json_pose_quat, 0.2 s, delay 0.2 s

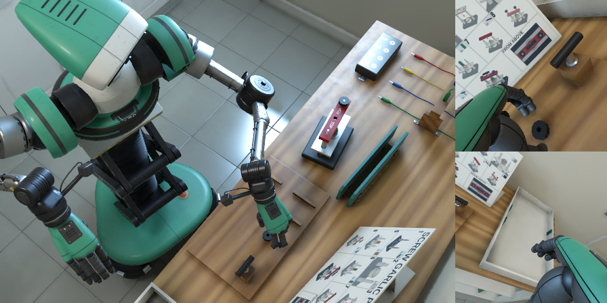R 457 -299 1168, 0 0 -100, 100 0 0, 96, tips 15 -12 123, 21 106 124, 4 106 125, -13 107 122, -28 104 102. L 625 101 925, -1 -1 -100, -99 15 1, 52, tips 15 -13 124, 23 -80 125, 6 -80 125, -10 -40 66, -21 -39 59. Base. Camera 935 -289 2223, -39 32 -86, 65 76 -2
{"right": {"position": [0.457, -0.299, 1.168], "rotation": [0.000, -0.707, -0.707, 0.000], "gripper": 0.096, "thumb": [0.015, -0.012, 0.123], "index": [0.021, 0.106, 0.124], "middle": [0.004, 0.106, 0.125], "ring": [-0.013, 0.107, 0.122], "little": [-0.028, 0.104, 0.102]}, "left": {"position": [0.625, 0.101, 0.925], "rotation": [0.006, 0.653, -0.757, 0.000], "gripper": 0.052, "thumb": [0.015, -0.013, 0.124], "index": [0.023, -0.080, 0.125], "middle": [0.006, -0.080, 0.125], "ring": [-0.010, -0.040, 0.066], "little": [-0.021, -0.039, 0.059]}, "base": [0.000, 0.000, 0.000]}

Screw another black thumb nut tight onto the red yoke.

{"left": {"position": [0.626, 0.102, 0.920], "rotation": [0.005, 0.657, -0.754, 0.001], "gripper": 0.051, "thumb": [0.016, -0.013, 0.124], "index": [0.023, -0.079, 0.125], "middle": [0.006, -0.079, 0.125]}}
